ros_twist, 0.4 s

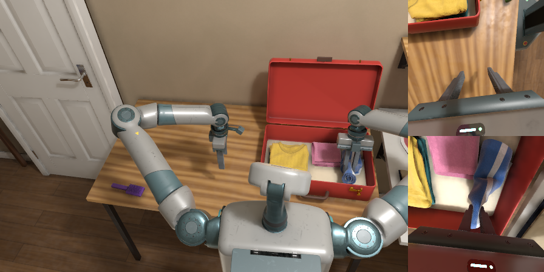R 515 -315 845, -25 2 -97, -8 -100 0, 19. L 494 209 912, 0 0 -100, -100 3 0, 70. Base. Camera -443 27 2050, 67 18 -72, 14 -98 -11

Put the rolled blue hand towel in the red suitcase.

right_twist: {linear: {x: -0.021, y: -0.066, z: -0.053}, angular: {x: -0.04, y: -0.29, z: 0.00}}
right_gripper: {position: 0.017}
left_twist: {linear: {x: 0.000, y: 0.000, z: 0.000}, angular: {x: 0.00, y: 0.00, z: 0.00}}
left_gripper: {position: 0.070}
cmd_vel: {linear: {x: 0.000, y: 0.000}, angular: {z: 0.000}}
